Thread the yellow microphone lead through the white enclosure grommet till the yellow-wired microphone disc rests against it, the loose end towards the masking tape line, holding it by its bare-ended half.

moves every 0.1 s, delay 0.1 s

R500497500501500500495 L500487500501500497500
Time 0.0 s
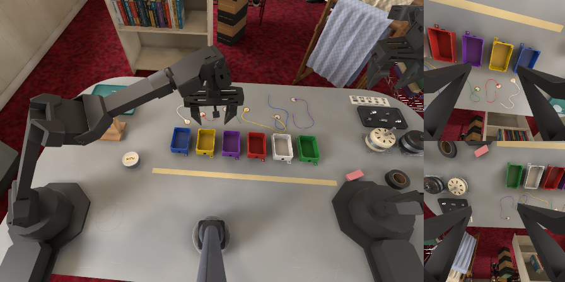C558 R607595350500600500400500500066 L504626348499600499400499500066

R497501502502506500500
R492508506502515500494
R483519512502529500500
R474531518502543499495
R468540522502554499500
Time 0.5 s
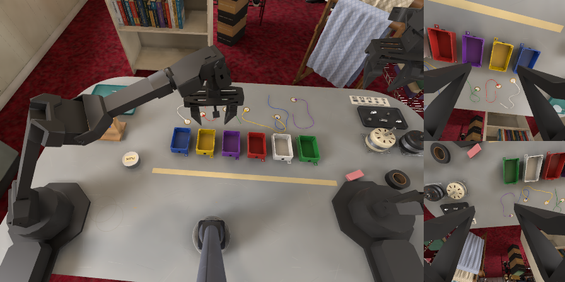C558 R604597352500600501402500520052 L504626348499600499400499500066

R463544524502559499495
R462546525501561498500
R461548526501561498495
R461548526501561498500
R461549526501562498495
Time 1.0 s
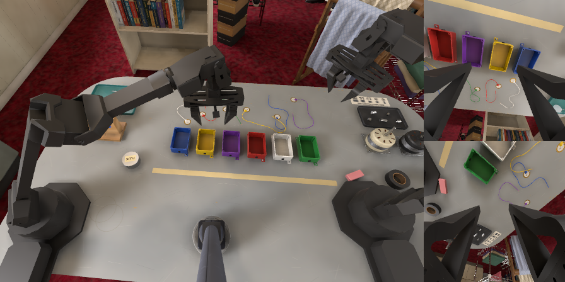C558 R591614361504600501450501587041 L504626348499600499400499500066

R461548526500562498500
R462547527500562498495
R462547527500562498500
R462548526500562498495
R466550522500553499500
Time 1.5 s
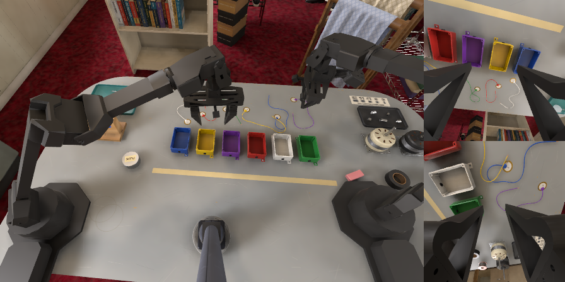C558 R577633371507600495536502593027 L504626348499600499400499500066

R473552516501538500495
R482546511501523500500
R488537507
R494525502
hold
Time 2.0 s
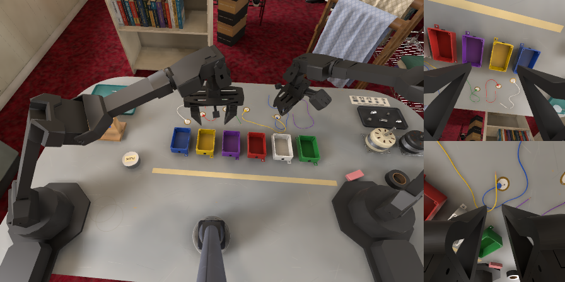C558 R569652376506600492573501569021 L504626348499600499400499500066

hold
hold
R499501500
R500502501501501501500
R501505502
R502509502501502501500
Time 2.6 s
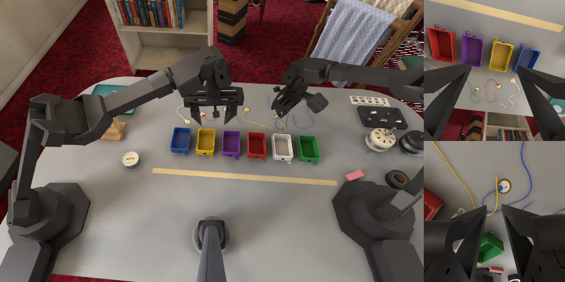C558 R569654376505600493573501568021 L504626348499600499400499500066

R504514503501503501500
R504518503501503501500
R503520503501503501497
R502519502501503501497
R501516501501503501500
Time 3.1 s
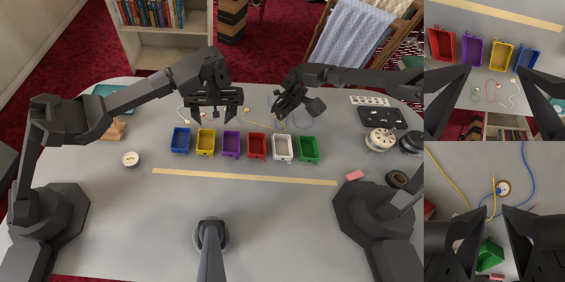C558 R570659377504600493574501567021 L504626348499600499400499500066

R501512501
R501508501
R501505501
hold
hold
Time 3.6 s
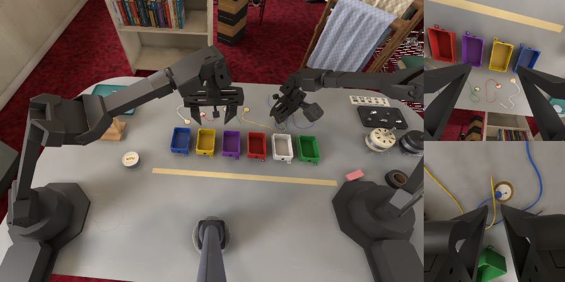C558 R570664377504600494576501565019 L504626348499600499400499500066

R501502501500501501481
hold
hold
hold
hold
hold
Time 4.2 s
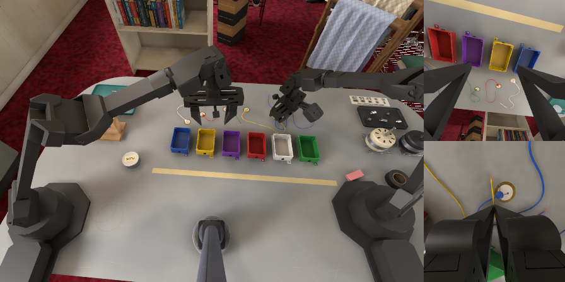C558 R570664376503600493576502565000 L504626348499600499400499500066

R503499502
R503493503
R503483503
R503471503
R501459504
R499450506
R498449507505500502500
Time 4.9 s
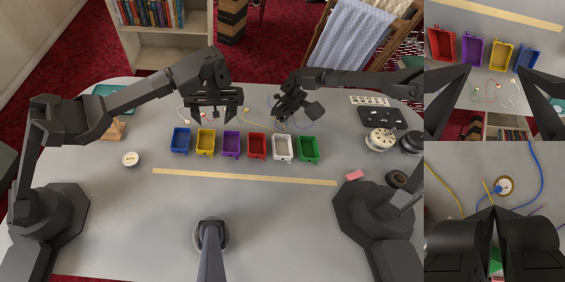C558 R571662375505599490576503565000 L504626348499600499400499500066

R498456506
R498465506
R498473505
hold
hold
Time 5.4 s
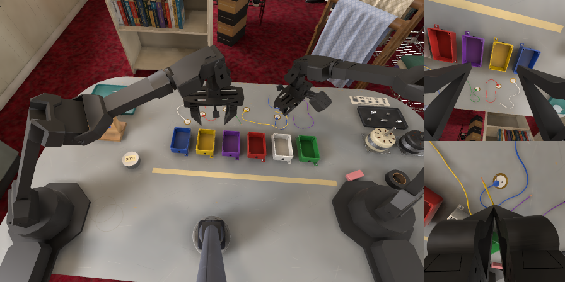C558 R571652376505599490576502565000 L504626348499600499400499500066

hold
R497475507
R495468509505499503500
R494458511505489503500
R494451512505477504500
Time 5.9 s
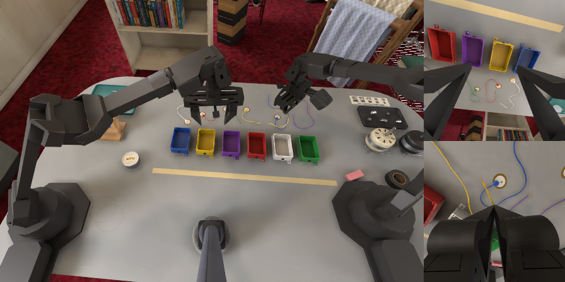C558 R571650376505599490575503566000 L504626348499600499400499500066

R494449512505462506500
R494449512506451507500
R493450511505445507500
R493450510505443507500
R493453505504443507500
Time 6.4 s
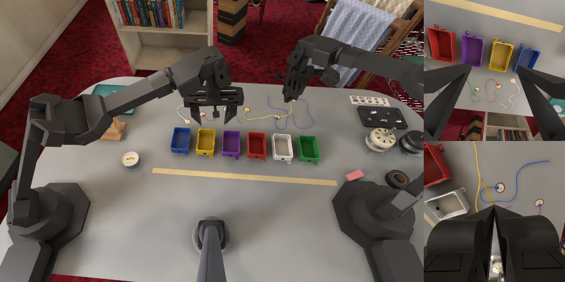C558 R569637380504600493519506598000 L504626348499600499400499500066

R492458499504443508500
R493471491503443508500
R494486485502442508500
R495499481501442507500
R496507480500443506500
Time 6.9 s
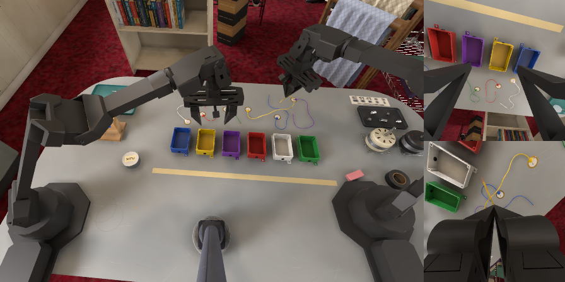C558 R567632378501600493449507586000 L504626348499600499400499500066

R497510480501451505500
R497511482501461504500
R498508485502476504500
R498503488503487503500
R498497492
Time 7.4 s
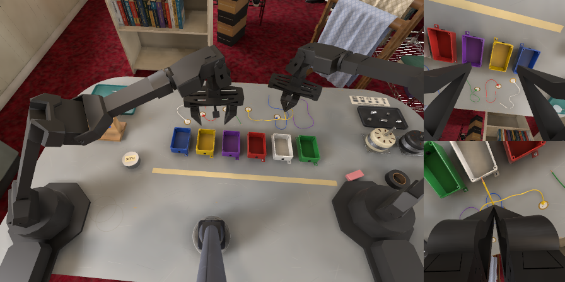C558 R567642370502599490410507543000 L504626348499600499400499500066

hold
hold
hold
R499496500502499501500
R500504499502499500500
R501512497
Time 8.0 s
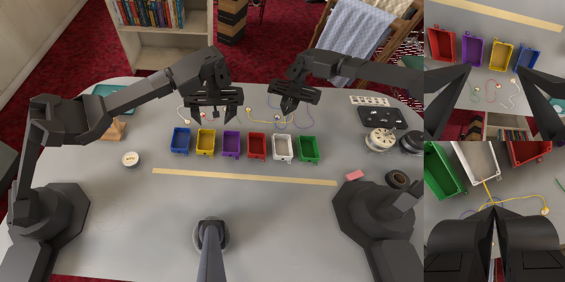C558 R567643369502599490409506542000 L504626348499600499400499500066

R502518494503499500500 L501488501502501497500
R501517490505499501500 L505491503502504494500
R500514484507499502500 L511495507503509491500
R498508478508499502500 L521501513504516485500
R496502473509499503500 L529505518504522479500
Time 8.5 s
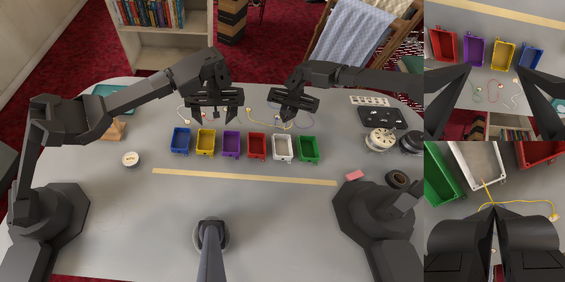C558 R568651366503600492409506541000 L505627349501600500400501504066

R494501473 L536509522503526475500
R494504475 L538511524502527474500
R495509479502499501500 L536513524501520480500
R498513484501499500500 L533516522
R498511488500500500500 L528511518
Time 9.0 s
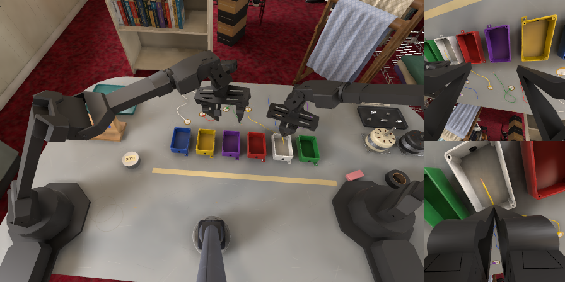C558 R567657355503600497409504541000 L518633356528596497411527537066

R499508492 L521504513
L512499508
hold
hold
hold
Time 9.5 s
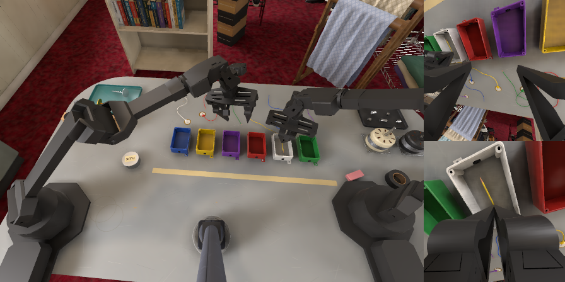C558 R567660352503600497409504541000 L525639360531595496413530539066

R498502497 L502490502
R497503495
R497505494
R497506494
R498506495
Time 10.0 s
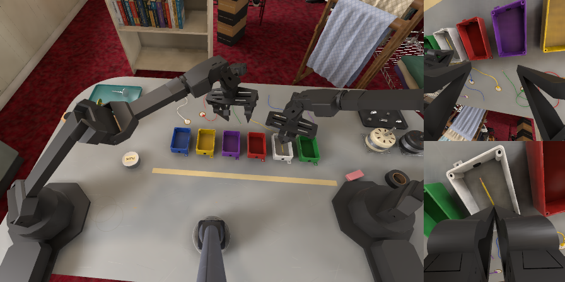C558 R567660352503600497409504541000 L525639360531595496413530539066

R498504496
R496498498502500502500
R495492499503500503500
R495490500
hold
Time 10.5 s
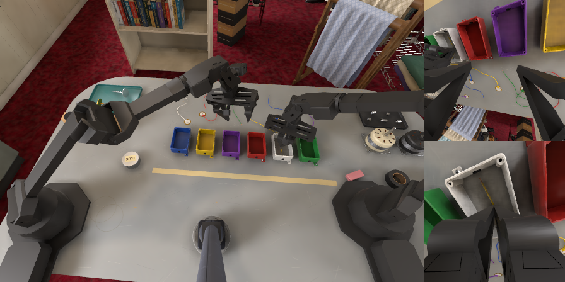C558 R566662350503600497409504541000 L525639360531595496413530539066

R496489501
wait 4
R496490501
R496490500
R496490499
hold
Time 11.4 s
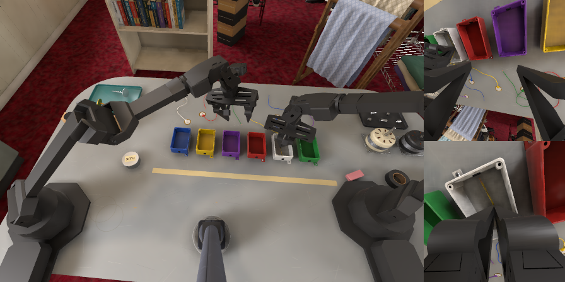C558 R566662350503600497409504541000 L525639361531595496413530539066

hold
R497489500
hold
hold
R497490501
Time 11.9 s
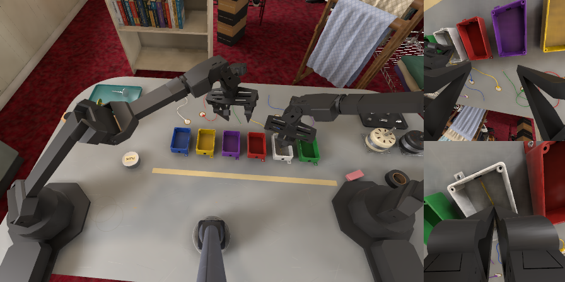C558 R566662349503600497409504541000 L525639361531595496413530539066

hold
hold
R497491501
hold
R498492501
hold
R497491501
R497491501
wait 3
R497490504
R498490506504501503500
R498490507504502504500
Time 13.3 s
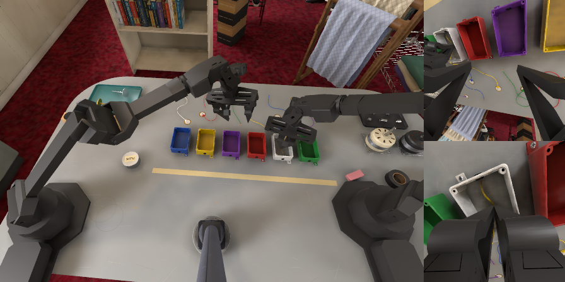C558 R566662348503600497409504541000 L525639361531595496413530539066

R499490509
L501490501501500498500
R499491506504501503500
R498491505
hold
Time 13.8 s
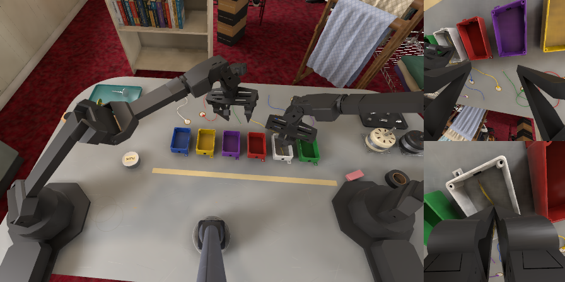C558 R566662350502600498409502542000 L525639361531595496413530539066

R498490504
hold
R498490503
R497490502
R496490500503499503500
hold
R495490499
hold
R495490500
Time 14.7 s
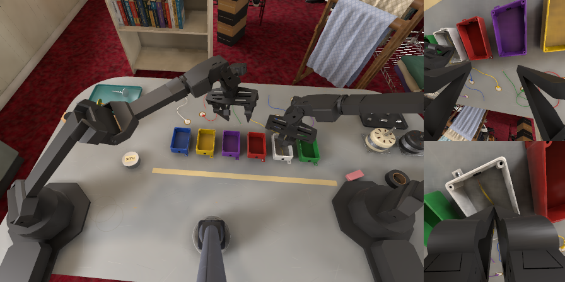C558 R566662350501600499409502542000 L525639361531595496413530539066

R495490500502499502500
R495490500
hold
hold
hold
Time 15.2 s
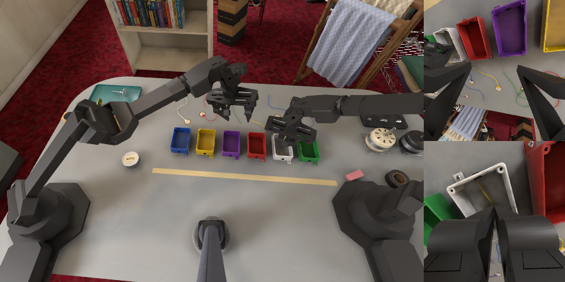C558 R566662349502600499409502541000 L525639361531595496413530539066

R495489502503500503500
hold
R495489501503499503500
hold
R496490500
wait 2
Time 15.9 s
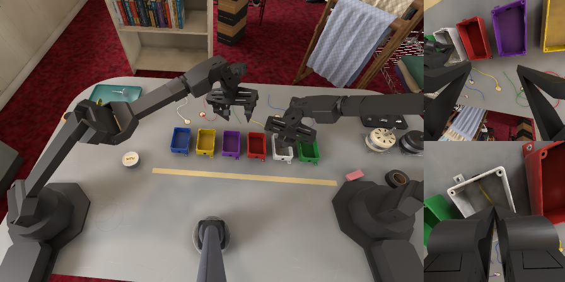C558 R565662348501600499408502540000 L525639361531595496413530539066

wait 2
R496490501
R496490500502499502500
R496491499
R496491498502499502500
R497491497
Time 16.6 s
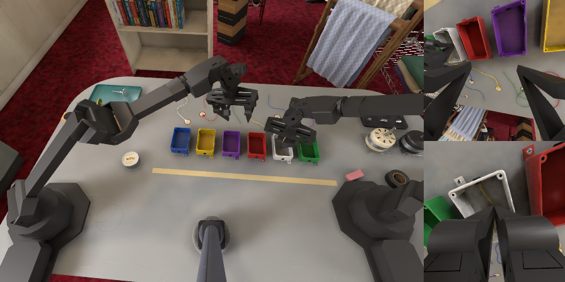C558 R565662348502600499408502539000 L525639361531595496413530539066

R497492497502499502500
hold
hold
hold
hold
R497491500
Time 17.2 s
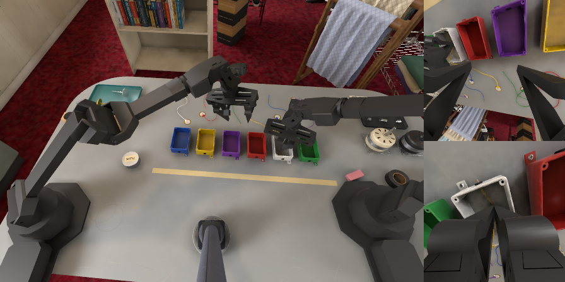C558 R565662347502600498408502539000 L525639361531595496413530539066

R497492498
R498492496
R498492495
R498491493
R497490493
R497490493
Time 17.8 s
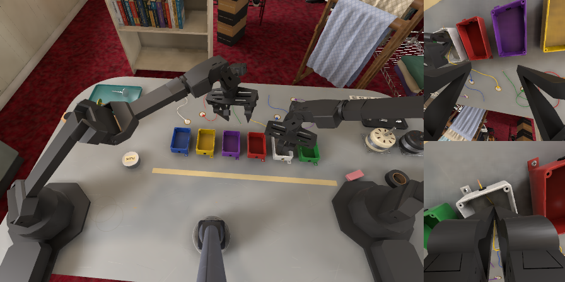C558 R565663344502600498408503539000 L525639361531595496413530539066

R497490494
R497491496
R497491498
hold
hold
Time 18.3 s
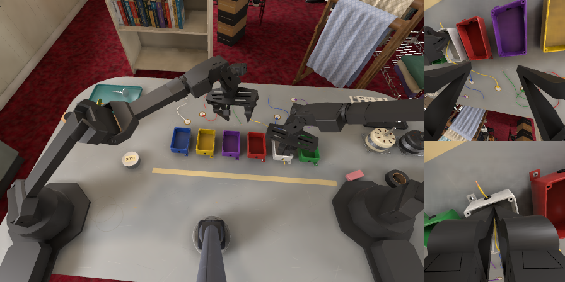C558 R565662342502600498408503539000 L525639361531595496413530539066

hold
R498496502501500501500
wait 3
R498496502501500501514
hold
hold
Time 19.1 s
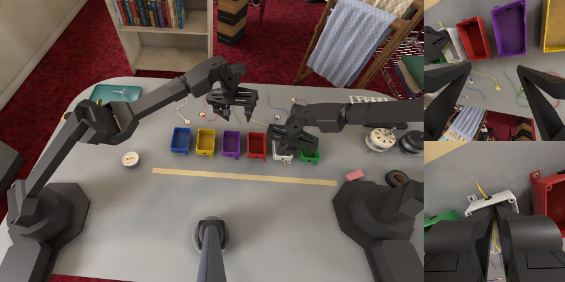C558 R565662341502600498408503539006 L525639361531595496413530539066

hold
hold
R497490504502499503500
R495482506503498503500
R495474506504496503500
R495467506506493502504
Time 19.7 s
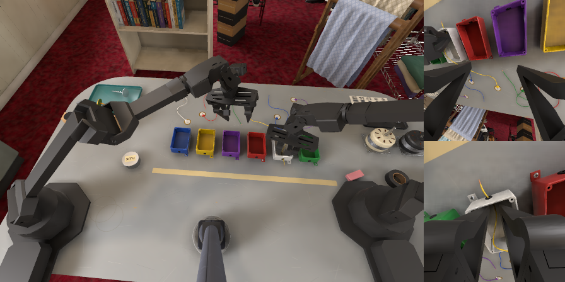C558 R565661342502600498407503537014 L525639361531595496413530539066

R497468499508489502500
R499474489510486501503
R499483482511484500500
R500492478510484499500
R499502481508486499500
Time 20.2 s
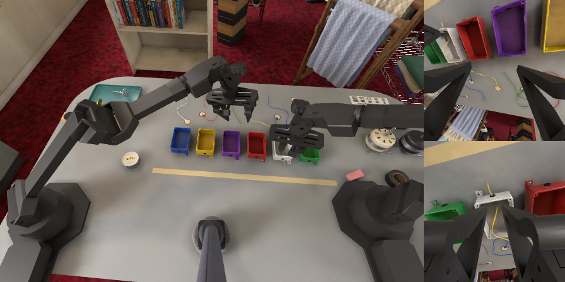C558 R566655338504600508402502521021 L525639361531595496413530539066

R500512486506488498500
R500516492
R500518497
R501518499
R501516501
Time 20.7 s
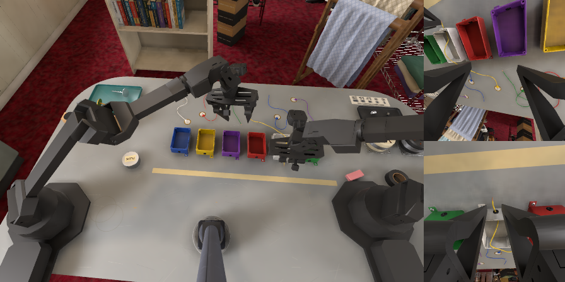C558 R566660334505599514401503512021 L525639361531595496413530539066

R501512501
R501509501
hold
hold
hold
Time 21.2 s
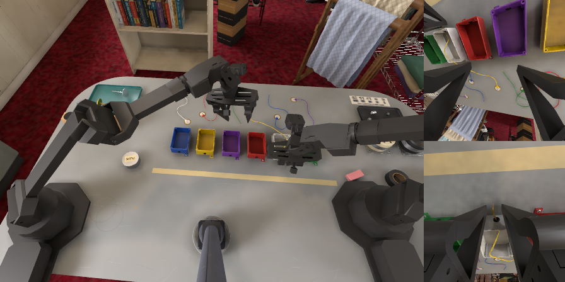C558 R566664334505599514401503511021 L525639361531595496413530539066

hold
R500501501500501499479
hold
hold
hold
hold
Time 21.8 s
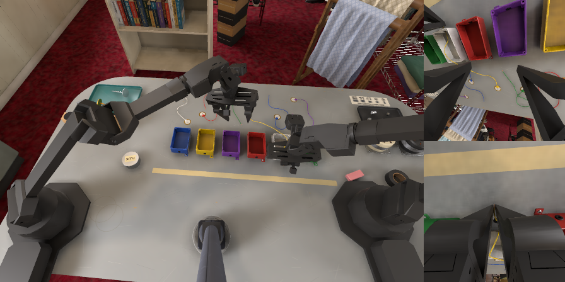C558 R566664334505599514401504511000 L525639361531595496413530539066

hold
R500498500501500500500
R498492495501500501500
R496488488500499502500
R495485479497499503500
R494484470493499504500
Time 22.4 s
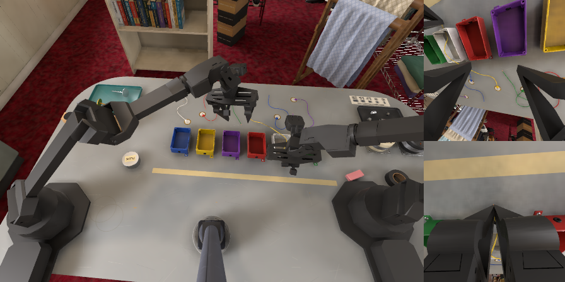C558 R566663331506599512401504511000 L525639361531595496413530539066

R494485460486499505500
R494488451479500505500
R494492443473501504500
R494495439470501503500
R494494437469501503500
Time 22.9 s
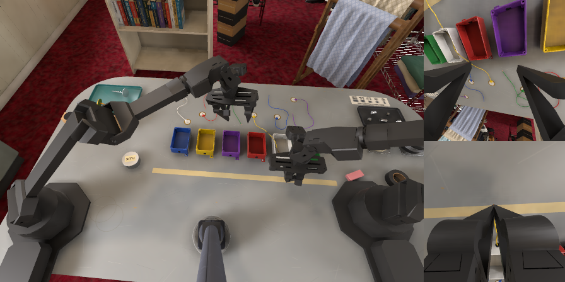C558 R564661313502599485401504510000 L525639361531595496413530539066

R493494438469502504500
R493494440470502503500
R493494444472502503500
R495494449474502503500
R496494452476502503500
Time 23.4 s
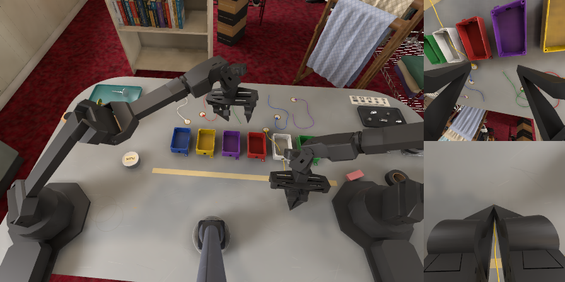C558 R562659293497588452401503510000 L525639361531595496413530539066

R496494455477501502500
R495494457479501502500
R496495460480501502500
R496495463482501502500
R497495467485501501500
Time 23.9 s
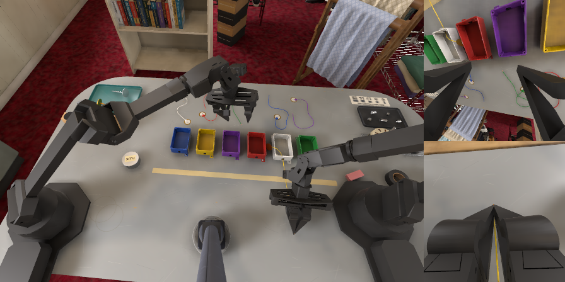C558 R560657276493569428401502511000 L525639361531595496413530539066

R498496474488501500500
R500497482492500500500
R500498489495500500500
hold
hold
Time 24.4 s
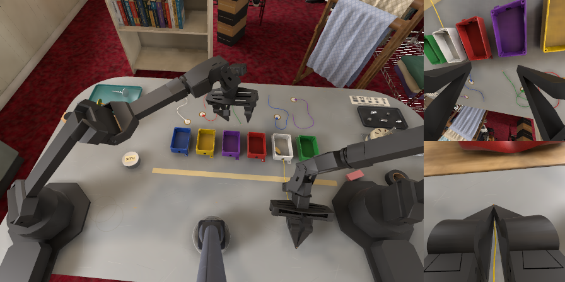C558 R559656270492562422401502512000 L525639361531595496413530539066

hold
hold
hold
hold
hold
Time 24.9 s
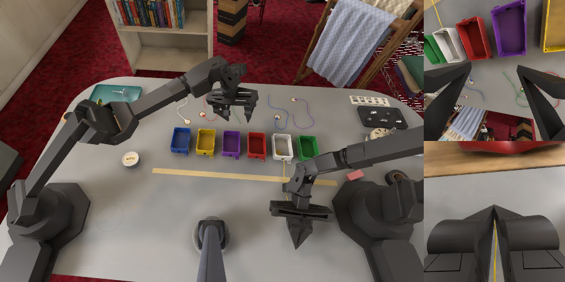C558 R559656270492561421401503512000 L525639361531595496413530539066

hold
hold
hold
hold
hold
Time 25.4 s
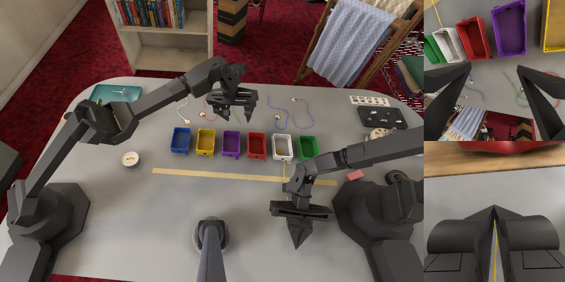C558 R559656270492561421401503512000 L525639361531595496413530539066

hold
R499497496500500502500
R497495493501501503500
R496495491
R496495490
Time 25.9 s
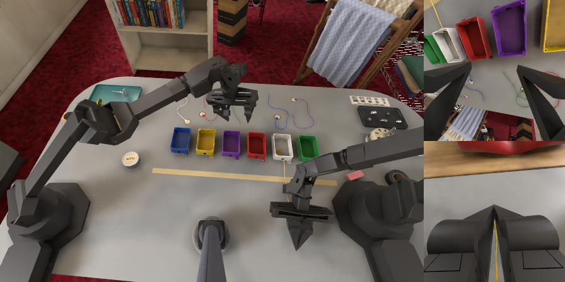C558 R559656268492561421401502512000 L525639361531595496413530539066

R496494492
R497494494
hold
hold
hold
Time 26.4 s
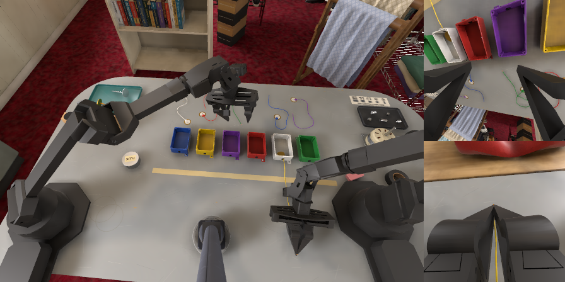C558 R558656266491561422401502513000 L525639361531595496413530539066

R498495499
hold
hold
R498495498
R498495497
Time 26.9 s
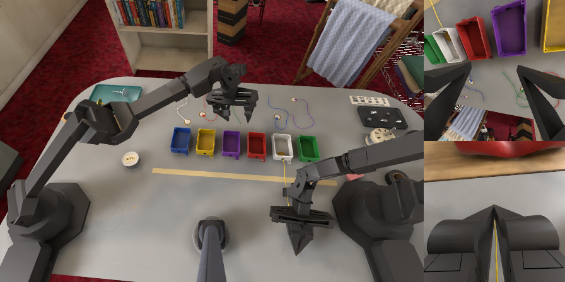C558 R558656266491562422401502513000 L525639361531595496413530539066

hold
R498495497
hold
hold
hold
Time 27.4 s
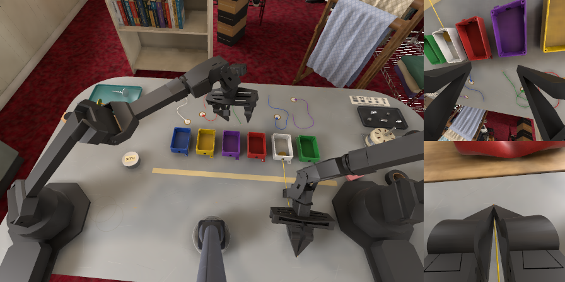C558 R558656265491562422401502513000 L525639361531595496413530539066

R498497500500500501500
hold
hold
hold
R498497500500500501525
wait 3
R498497500500500501507
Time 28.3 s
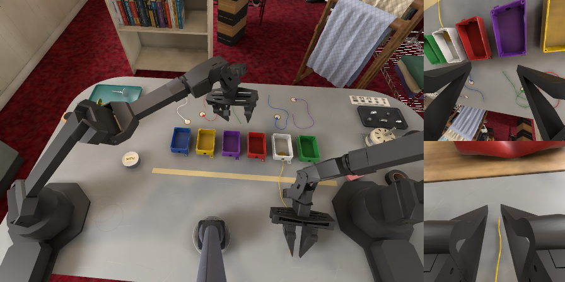C558 R558656265491562422401502513023 L525639361531595496413530539066

R498492502500500502500
R499484504500500503505
R499471511502500503500
R500458521504500503505
R499452532510499503500
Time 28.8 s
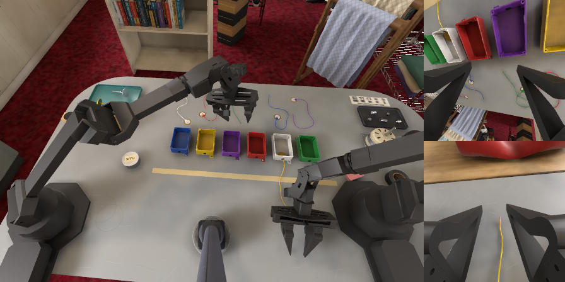C558 R559654266492562422401503512035 L525640361531595496413530539066

R499452542515497502505
R499457546519497502500
R500461547520497502505
R501467540518497502500
R501474531514498502500
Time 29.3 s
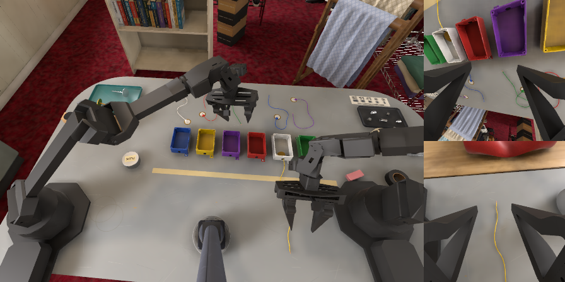C558 R560638281496575435400502510050 L525640361531595496413530539066

R501481521510499502500
hold
hold
R497491504502500503500
hold
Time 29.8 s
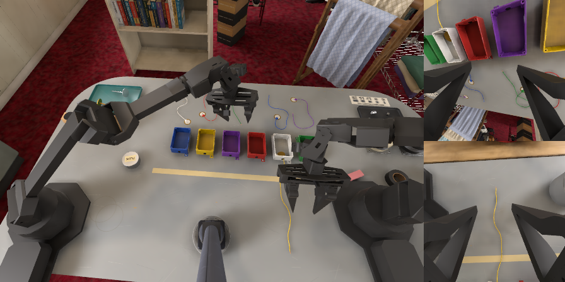C558 R561634288498581442400503508050 L525640361531595496413530539066

R497491502
hold
hold
hold
hold
